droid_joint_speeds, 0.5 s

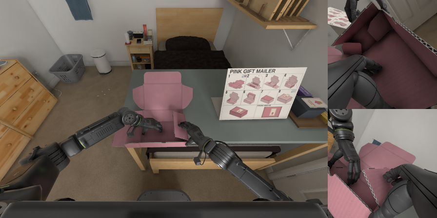R joints -11 42 -30 128 5 -28 40, 396 -97 883, 34 41 -85, 82 31 48, 81, tips 12 -10 103, 18 90 104, 3 90 105, -10 90 102, -24 88 86. L joints 36 37 -61 95 72 -53 -40, 446 66 813, 1 -3 -100, -17 98 -3, 81, tips 13 10 102, 18 -89 104, 3 -90 105, -11 -91 102, -23 -88 86. Torso joints 772. Base. Head 0 52. Camera 124 -1 1436, 62 0 -79, 0 -100 0

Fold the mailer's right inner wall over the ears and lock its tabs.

[0.00, 0.00, 0.00, 0.00, 0.00, 0.00, 0.00, 0.12, 0.002, -0.002, -0.002, 0.000, -0.008, 0.000, 0.000, 0.000, 0.000, 0.000, 0.000, 0.000, 0.000, 0.000, 0.000, 0.00, 0.00, 0.00, 0.00, 0.00, 0.00, 0.00, 0.10, 0.000, 0.000, 0.000, 0.000, 0.000, 0.000, 0.000, 0.000, 0.000, 0.000, 0.000, 0.000, 0.000, 0.000, 0.000, 0.000, 0.000, 0.000, 0.000, 0.00, 0.00]
